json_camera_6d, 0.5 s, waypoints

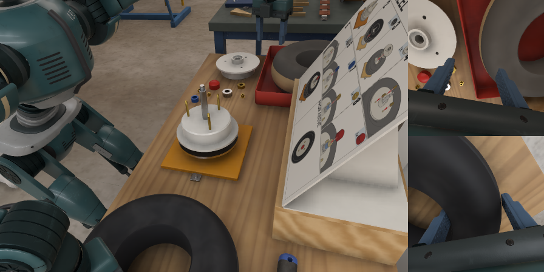R -158 263 431, 11 76 64, -73 50 -46, 77. L 211 -310 909, 10 75 65, 77 35 -53, 66. Base. Camera 529, -10 -75 -65
{"right": {"position": [-0.158, 0.263, 0.431], "rotation": [0.671, 0.424, -0.609, -0.734, 0.496, -0.463], "gripper": 0.077}, "left": {"position": [0.211, -0.310, 0.909], "rotation": [0.628, -0.557, 0.544, 0.771, 0.351, -0.531], "gripper": 0.066}, "base": [0.000, 0.000, 0.000]}

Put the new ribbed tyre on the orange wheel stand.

{"right": {"position": [-0.157, 0.262, 0.431], "rotation": [0.671, 0.424, -0.608, -0.734, 0.497, -0.463], "gripper": 0.067}, "left": {"position": [0.180, -0.323, 0.930], "rotation": [0.868, -0.384, 0.316, 0.487, 0.529, -0.696], "gripper": 0.066}, "base": [0.000, 0.000, 0.000]}
